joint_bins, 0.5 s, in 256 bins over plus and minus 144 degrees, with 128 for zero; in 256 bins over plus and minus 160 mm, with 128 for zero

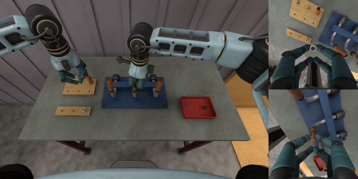R joints 88 20 -93 94 -92 86 -85, 449 -17 185, 0 0 -100, 93 -36 0, 5, tips 19 -10 130, 19 11 131, -19 4 128, -19 -5 128. L joints 94 59 -90 113 -87 92 -13, 438 228 236, 0 0 -100, 39 -92 0, 11, tips 19 13 131, 19 -14 131, -19 -7 129, -19 8 129. Torso joints 798. Base. Head 0 57. Camera 124 2 635, 55 0 -84, 0 -100 0

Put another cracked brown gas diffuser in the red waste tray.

128 127 128 125 128 128 98 0 128 128 128 128 128 128 128 128 128 128 128 128 128 128 128 128 128 128 128 0 128 130 129 129 126 130 128 126 129 128 129 129 128 128 128 128 128 128
